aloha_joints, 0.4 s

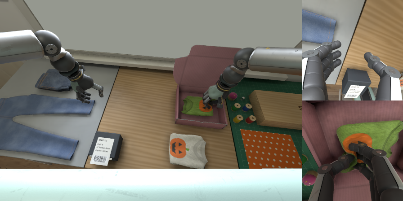R joints 97 51 -125 99 -58 1 56, 511 -317 69, 2 5 -100, 16 99 5, 0, tips 0 -5 141, 23 1 143, 0 13 147, -23 1 143. L joints 102 53 -119 103 -63 7 -123, 516 288 132, 2 -13 -99, 14 -98 13, 50, tips 0 35 145, 23 -33 147, 0 -33 147, -23 -33 147. Torso joints 751. Base. Head 0 57. Camera 125 0 704, 54 0 -84, 0 -100 0
[1.779, 0.924, -2.077, 1.797, -1.099, 0.119, -2.142, 0.39, 0.000, 0.035, 0.145, 0.023, -0.033, 0.147, 0.000, -0.033, 0.147, -0.023, -0.033, 0.147, 1.699, 0.883, -2.180, 1.726, -1.005, 0.025, 0.983, 0.00, 0.000, -0.005, 0.141, 0.023, 0.001, 0.143, 0.000, 0.013, 0.147, -0.023, 0.001, 0.143, 0.751, 0.000, 0.000, 0.000, -0.001, 0.999]

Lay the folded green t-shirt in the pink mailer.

[1.782, 0.925, -2.076, 1.798, -1.101, 0.121, -2.141, 0.40, 0.000, 0.035, 0.145, 0.023, -0.033, 0.147, 0.000, -0.033, 0.147, -0.023, -0.033, 0.146, 1.630, 0.896, -2.145, 1.690, -0.996, -0.004, 0.939, 0.00, 0.000, 0.008, 0.135, 0.023, -0.001, 0.142, 0.000, -0.001, 0.142, -0.023, -0.001, 0.142, 0.750, 0.000, 0.000, 0.001, -0.002, 0.999]
